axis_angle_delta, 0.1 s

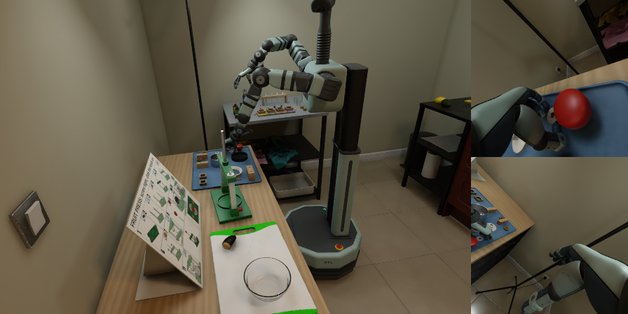R 464 -234 1157, 6 10 -99, 98 17 8, 81, tips 13 -10 103, 18 89 104, 3 90 105, -11 90 102. L 548 31 844, 0 0 -100, -81 58 0, 19, tips 14 -17 91, 14 -62 92, 5 -37 63, -8 -34 55. Base. Camera 388 1449 1529, 9 -89 -45, -100 -6 -7

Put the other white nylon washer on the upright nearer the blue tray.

right position: 0.0 0.0 0.0
left position: 0.0 0.0 -0.3; gripper: 1.9; thumb: 0.0 0.0 0.0; index: 0.0 0.0 0.0; middle: 0.0 0.0 -0.1; ring: 0.0 0.0 0.1
base: 0.0 0.0 0.0
